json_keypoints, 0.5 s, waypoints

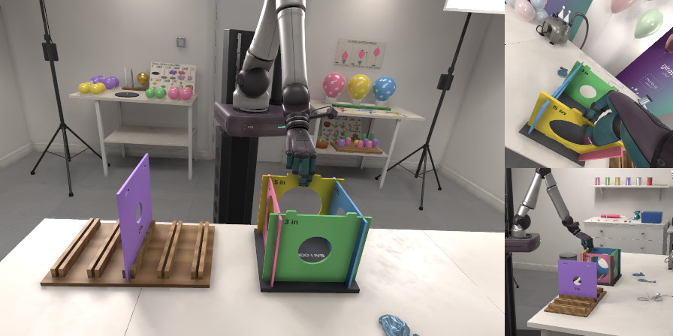R 490 10 947, 10 1 -99, 96 -26 10, 0, tips 15 38 123, 22 52 125, 6 52 124, -9 40 62, -21 38 55. Base. Camera 1116 -378 1283, -86 33 -40, 32 94 8
{"arm": {"points": [477.4, 9.0, 1066.4, 480.2, 12.5, 946.1, 499.4, 7.3, 948.1], "thumb": [14.8, 37.9, 123.2], "index": [22.3, 51.6, 125.1], "middle": [5.7, 51.8, 123.7], "ring": [-9.4, 39.7, 62.4], "little": [-20.7, 38.2, 54.8]}, "base": [0.0, 0.0, 0.000]}

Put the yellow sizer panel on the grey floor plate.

{"arm": {"points": [476.9, 9.1, 1061.4, 480.2, 13.0, 941.1, 499.4, 7.9, 943.1], "thumb": [14.8, 36.9, 123.7], "index": [22.3, 52.2, 125.1], "middle": [5.8, 52.3, 123.7], "ring": [-9.5, 39.8, 62.5], "little": [-20.3, 38.2, 54.5]}, "base": [0.1, 0.0, 0.000]}
